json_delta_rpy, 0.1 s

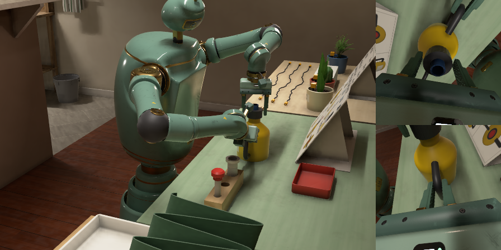R 414 -100 111, -2 82 -57, 100 2 0, 17. L 412 4 180, 0 1 -100, -96 -27 0, 66. Base. Camera 800 -1543 743, -36 86 -36, 92 39 -1

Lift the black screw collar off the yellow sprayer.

{"right": {"grip": 0.00}, "left": {"position": {"x": -0.4, "y": 0.1, "z": -0.2}, "rotation": {"roll": 0.0, "pitch": 0.0, "yaw": -11.5}}}
